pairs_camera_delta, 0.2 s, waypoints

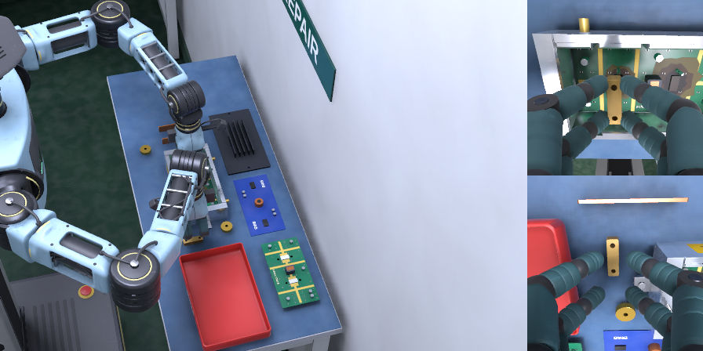R -163 121 1845, -2 64 77, -27 -75 61, 18, tips 19 -17 131, 19 17 131, -19 17 131, -19 -17 131. L -180 -32 1968, -3 64 77, 28 74 -61, 7, tips 19 11 131, 19 -13 131, -19 -12 131, -19 12 131. Base. Camera 2349, 3 -64 -77

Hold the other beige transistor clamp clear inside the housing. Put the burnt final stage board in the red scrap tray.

R: position x=+3 y=-58 z=-6 rotation rx=+1.4 ry=+3.8 rz=-3.7 grip=+4 thumb thumb_x=+0 thumb_y=-2 thumb_z=+0 index index_x=+0 index_y=+2 index_z=+0 middle middle_x=+0 middle_y=+2 middle_z=+0 ring ring_x=+0 ring_y=-2 ring_z=+0 | L: position x=-17 y=-54 z=-12 rotation rx=+0.0 ry=-0.1 rz=+0.1 grip=-7 thumb thumb_x=+0 thumb_y=-13 thumb_z=-6 index index_x=+0 index_y=+20 index_z=-10 middle middle_x=+0 middle_y=+19 middle_z=-9 ring ring_x=+0 ring_y=-17 ring_z=-9 | base forward=+0 left=+0 turn_left=+0.0
